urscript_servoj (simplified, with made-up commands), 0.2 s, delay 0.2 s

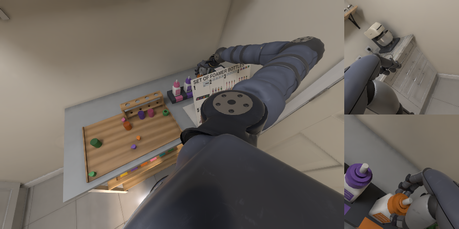R joints 72 108 -99 84 99 -27 -1, 332 -719 126, -1 -1 -100, 90 -43 -1, 34, tips 15 22 124, 24 70 125, 6 72 125, -10 40 60, -21 40 54. L joints 47 110 -46 141 44 -56 78, 429 420 316, 32 11 -94, -88 -32 -34, 96, tips 15 12 123, 21 -106 124, 4 -106 125, -13 -107 122, -28 -104 102. Torso joints 781. Base. Head -54 55. Camera 92 -58 631, 34 -46 -82, -81 -59 0
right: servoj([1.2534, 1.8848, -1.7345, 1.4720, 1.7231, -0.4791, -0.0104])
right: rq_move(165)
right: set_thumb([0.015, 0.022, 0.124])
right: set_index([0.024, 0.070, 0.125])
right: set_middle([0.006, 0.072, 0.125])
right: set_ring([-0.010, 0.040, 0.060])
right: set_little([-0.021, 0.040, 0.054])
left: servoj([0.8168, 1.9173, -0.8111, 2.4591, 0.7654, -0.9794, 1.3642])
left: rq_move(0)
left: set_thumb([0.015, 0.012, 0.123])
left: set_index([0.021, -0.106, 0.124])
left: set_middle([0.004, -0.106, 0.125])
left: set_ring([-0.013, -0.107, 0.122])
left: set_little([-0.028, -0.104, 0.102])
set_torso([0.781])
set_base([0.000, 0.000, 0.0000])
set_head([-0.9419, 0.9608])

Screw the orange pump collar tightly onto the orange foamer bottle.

right: servoj([1.3278, 1.8742, -1.7654, 1.5938, 1.0846, -0.6602, 0.9190])
right: rq_move(204)
right: set_thumb([0.017, 0.041, 0.120])
right: set_index([0.023, 0.061, 0.123])
right: set_middle([0.006, 0.063, 0.123])
right: set_ring([-0.010, 0.041, 0.057])
right: set_little([-0.021, 0.042, 0.051])
left: servoj([0.8158, 1.9156, -0.8139, 2.4600, 0.7604, -0.9797, 1.3672])
set_torso([0.782])
set_base([0.000, 0.000, 0.0004])
set_head([-0.9408, 0.9606])
